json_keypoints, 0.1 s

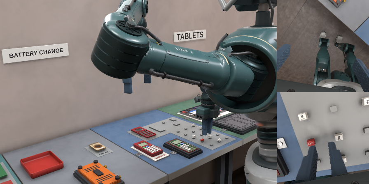R 262 -328 869, 3 3 -100, -44 -90 -4, 21. L 327 202 1211, -1 -1 -100, 0 -100 1, 110. Base. Camera -45 920 1401, 45 -86 -26, -89 -45 -4
{"right": {"points": [259.1, -332.1, 988.7, 271.3, -310.0, 869.6, 253.3, -346.6, 868.0]}, "left": {"points": [328.0, 202.4, 1330.7, 327.2, 136.7, 1211.1, 327.4, 266.7, 1210.4]}, "base": [0.0, 0.0, 0.000]}

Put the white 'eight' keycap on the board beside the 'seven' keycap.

{"right": {"points": [252.5, -354.8, 982.8, 262.0, -336.0, 862.9, 244.0, -372.6, 862.7]}, "left": {"points": [328.1, 202.4, 1330.7, 327.3, 136.8, 1211.0, 327.5, 266.8, 1210.4]}, "base": [0.0, 0.2, 0.000]}
